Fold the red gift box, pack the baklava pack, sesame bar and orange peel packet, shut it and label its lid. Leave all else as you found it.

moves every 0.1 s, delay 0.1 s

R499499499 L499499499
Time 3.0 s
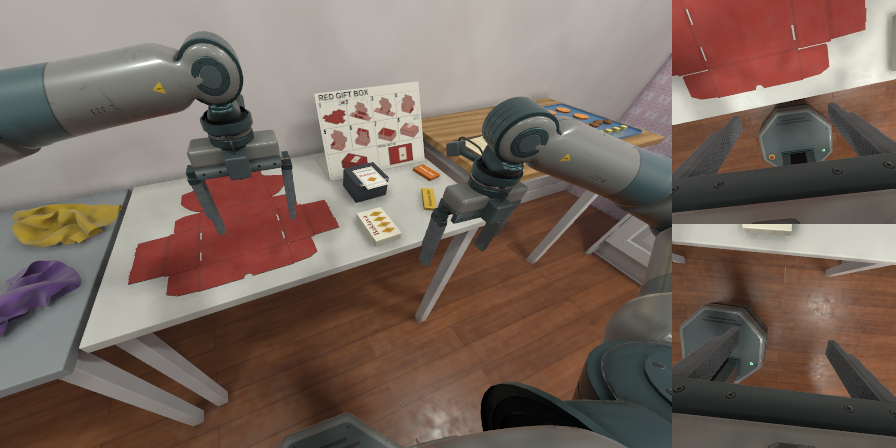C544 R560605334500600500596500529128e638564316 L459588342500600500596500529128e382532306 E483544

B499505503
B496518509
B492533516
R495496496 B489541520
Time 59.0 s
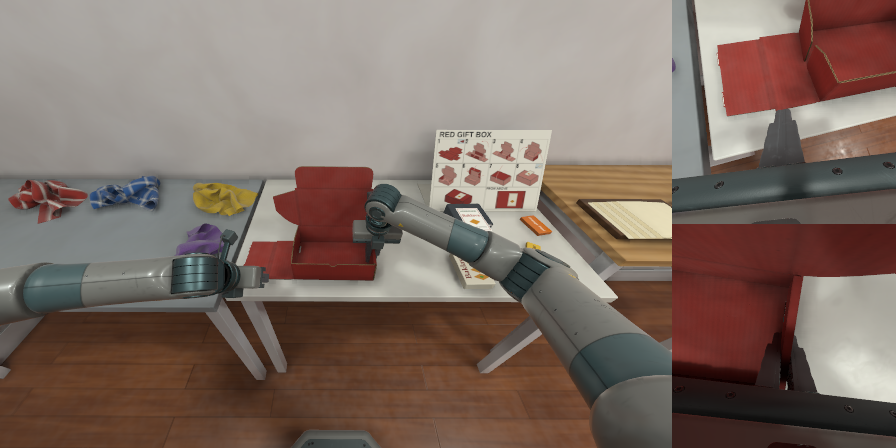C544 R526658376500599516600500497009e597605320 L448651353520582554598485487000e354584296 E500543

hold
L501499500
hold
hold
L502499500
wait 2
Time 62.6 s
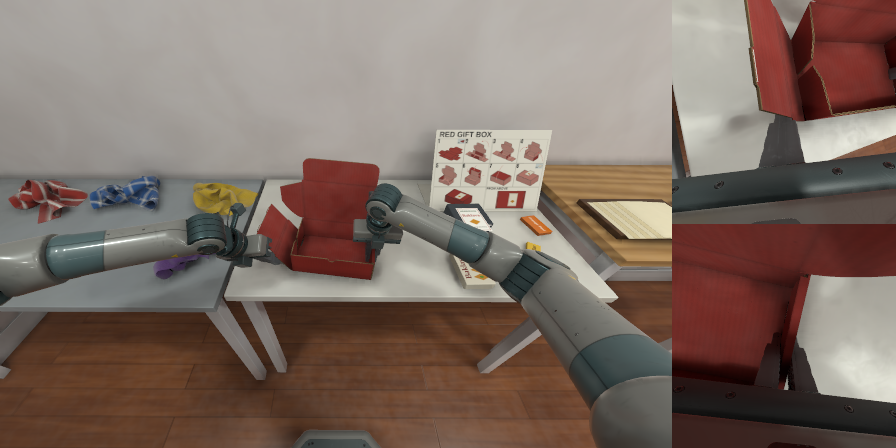C544 R526658376499599516600501494011e597605320 L455650369537585537593465486000e357578302 E500543

L519488517478507475500e517527509
L521489516477508474500e525528516
L523489514478508474500
L516482509486506482500
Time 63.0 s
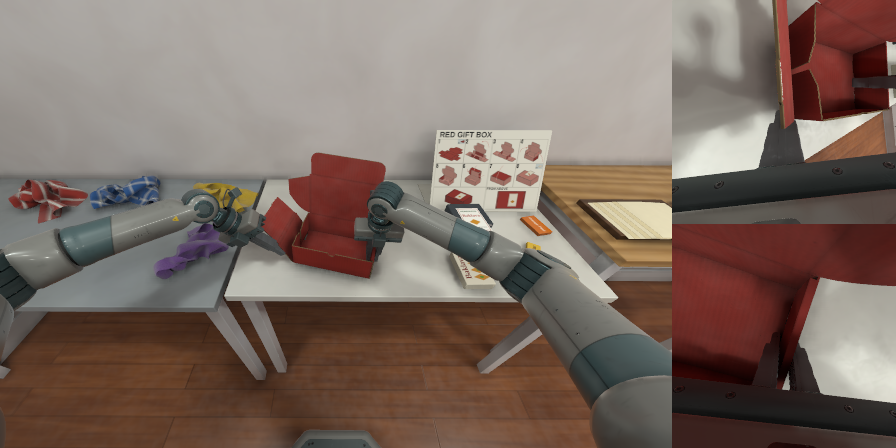C544 R528658377500599514600501494013e598605320 L459646375561578512579439492000e361585305 E500543

L506474504495504491500
L492472502502502499500
L485472500505500502540
L493482498505500502540
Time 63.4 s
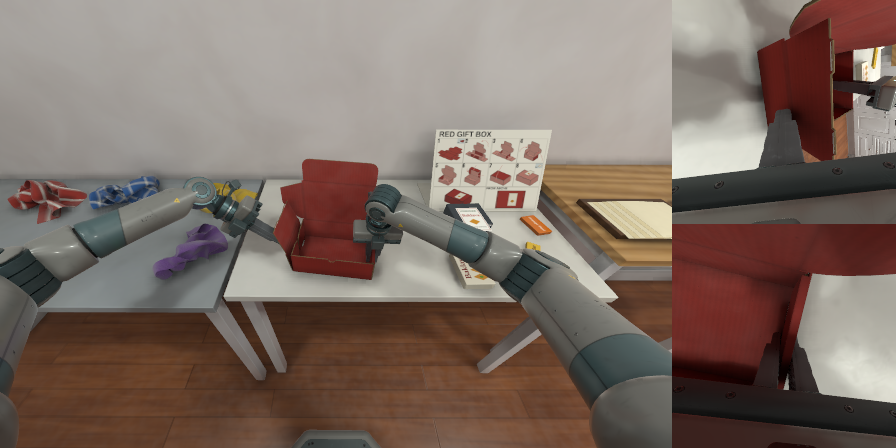C544 R526659376501599516600500495010e597605320 L460639378572570501569428494000e364586307 E500543

L506491496505500502540
L516498494504500502528
L519500494504500502522
L519501494504500502500
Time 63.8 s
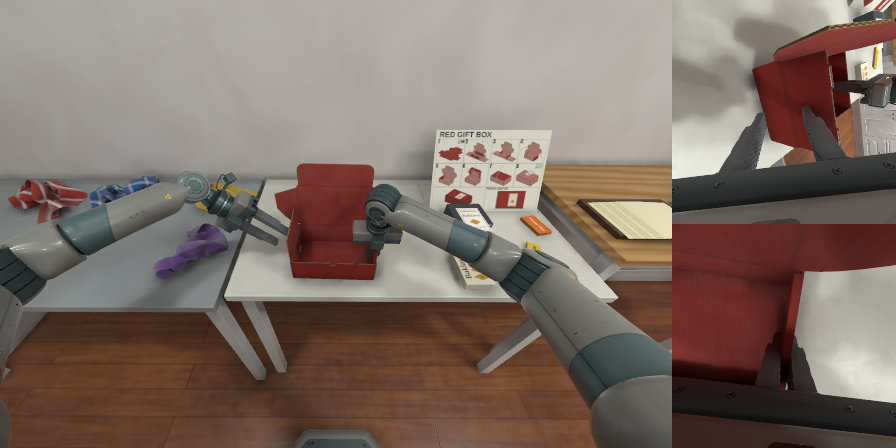C544 R527659376501599516600500497009e597605320 L460635377570571506572431490058e362583306 E500543

L518503495504500502500
L518505496503500502500
L518507497501500503500
L518508497500499504500
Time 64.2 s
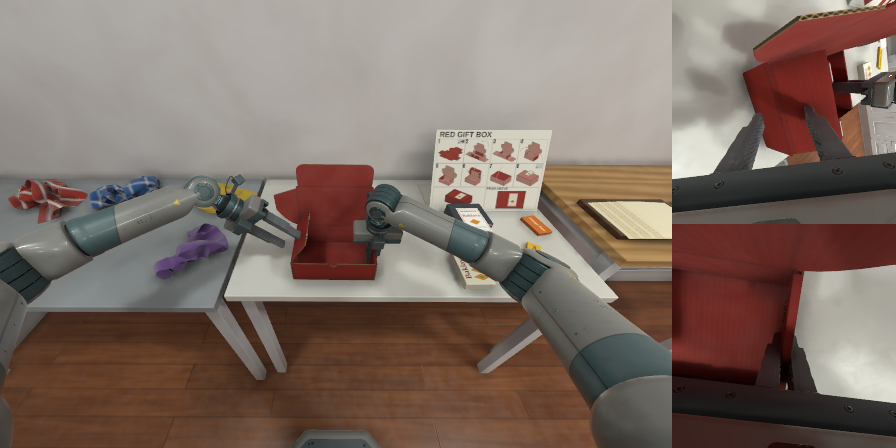C544 R527659376500599516600500498009e597605320 L466636376568573509573433487061e363584307 E500543

L517508498500499504505
L512506498
L507504499
hold
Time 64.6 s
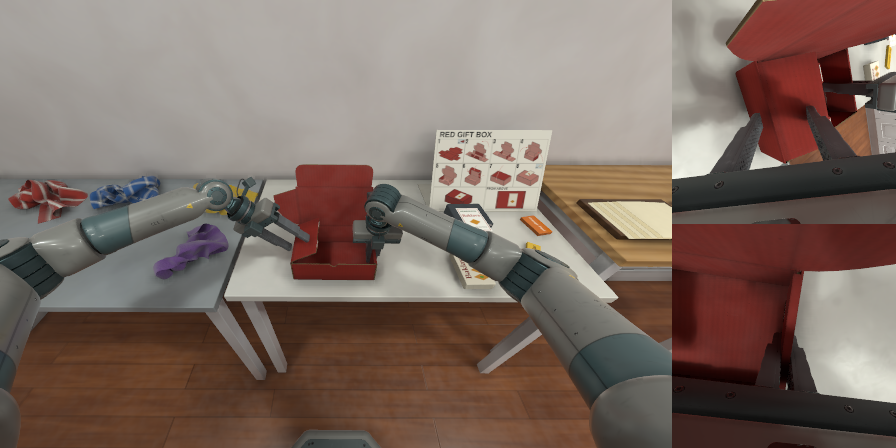C544 R527659376501599516600500497009e597605320 L472639375565575510576436488066e366584310 E500543

hold
L501500499
hold
hold
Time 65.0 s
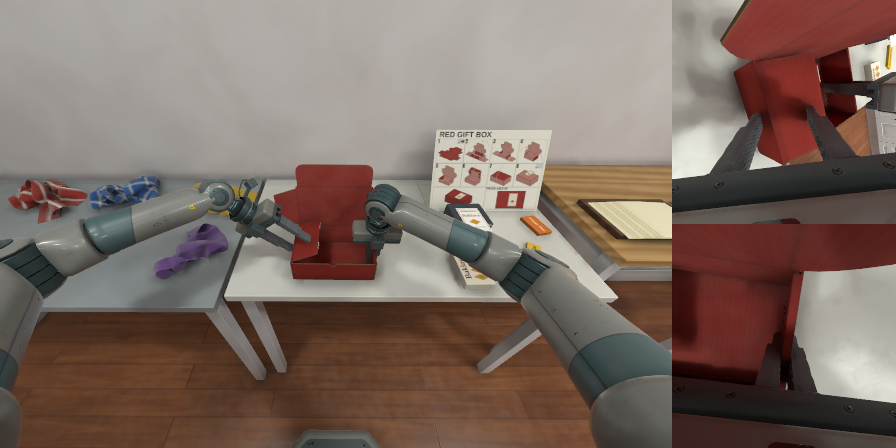C544 R526659376501599516600500497009e597605320 L472639375565575510576436488066e367585310 E500543

L501503499500500502500e503497504
L502506499500499504500
L503510499500499507500
L503511499500498509500
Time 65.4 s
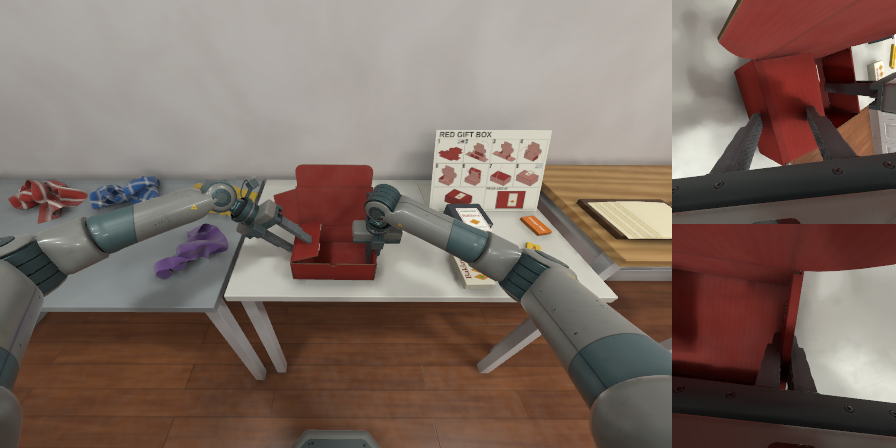C544 R526659376501599516600500497009e597605320 L472641375563577510578438489067e367584311 E500543

L502511500501498513500
L502511500501497516500
L501511500501497519500
L500511500500497521497
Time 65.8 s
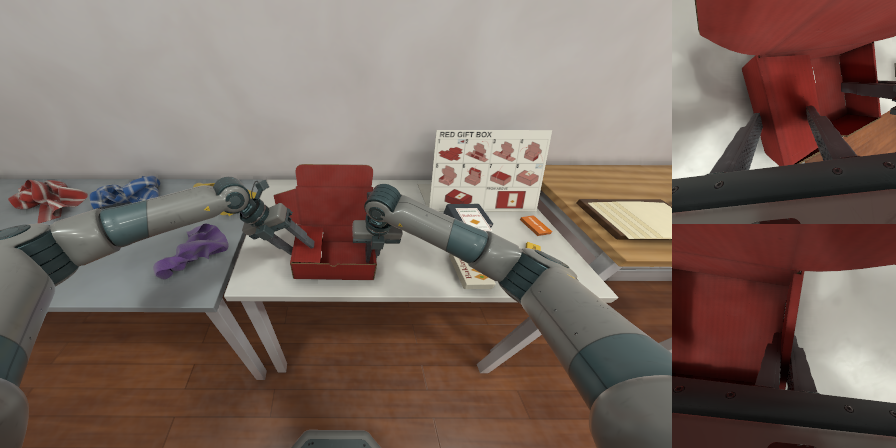C544 R526659376501599516600500497009e597605320 L473645376550586513587451490066e371581315 E500543

L498512501500497522500
L498512501500497521492
L498512501501497517500
L498511500501498514492
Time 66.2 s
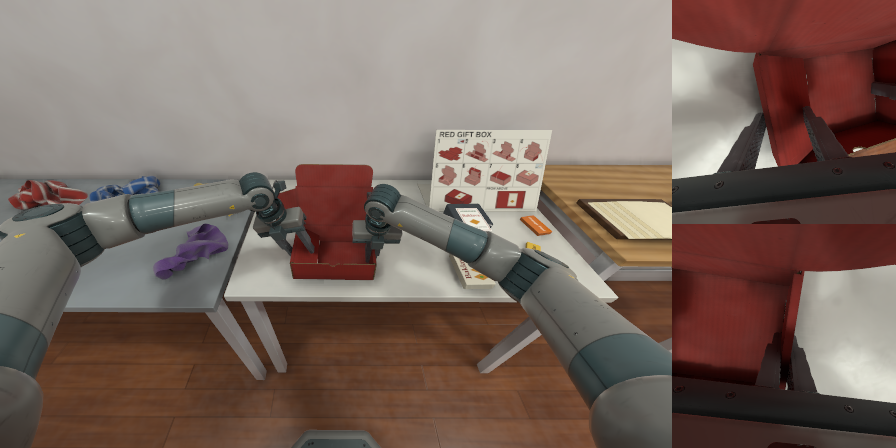C544 R526659376501599516600500497009e597605320 L472649376526596514597475494056e380577323 E500543

L497510500500498511500
L498509500500498510492
L498509500500498509500
L500510499500499509497
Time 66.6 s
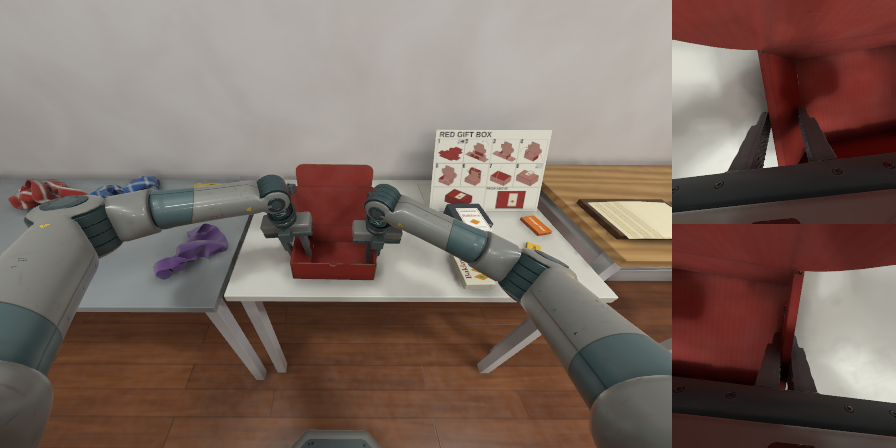C544 R526659376501599516600500497009e597605320 L471653376512598515599488496041e387576328 E500543

L500510499500499509500
L499510499500499508497
L497506499
L495503499
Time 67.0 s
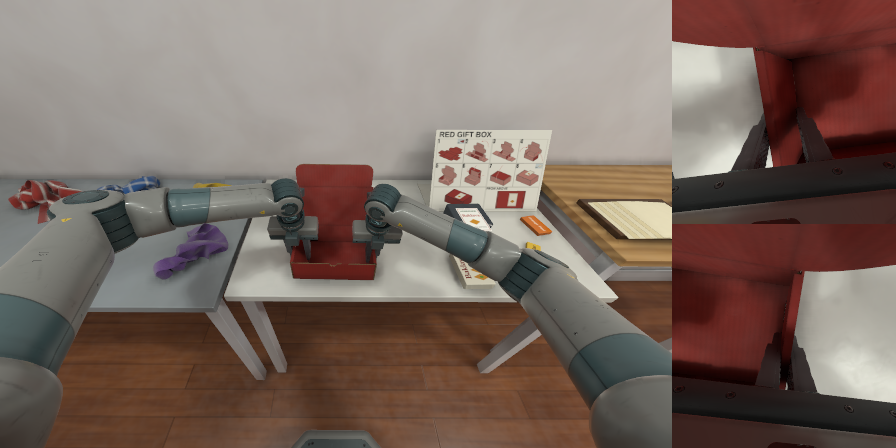C544 R526659376501599516600500497009e597605320 L471656376501599515600499498036e393575331 E500543

L492500499
L491498499500500500464
L493498499
hold
